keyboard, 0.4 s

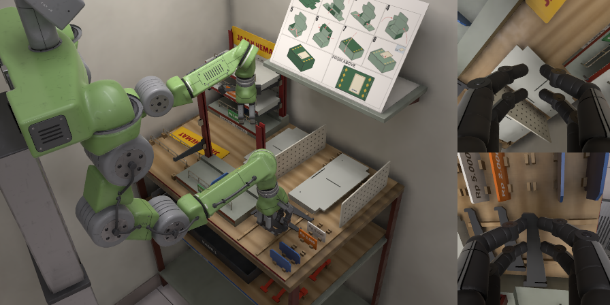R 75 1147 1016, 17 99 1, -76 14 -63, 8, tips 19 -13 145, 18 11 144, -18 15 145, -18 -15 146. L -1 1012 1386, 0 100 6, 6 -6 100, 13, tips 19 15 146, 18 -15 146, -18 -15 146, -18 15 146. Base. Camera 2062, -4 64 77, 100 6 0

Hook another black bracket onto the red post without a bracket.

R> a7 r31 w5 i6 e11 l20 x8 L> d58 r25 s33 i8 q13 l3
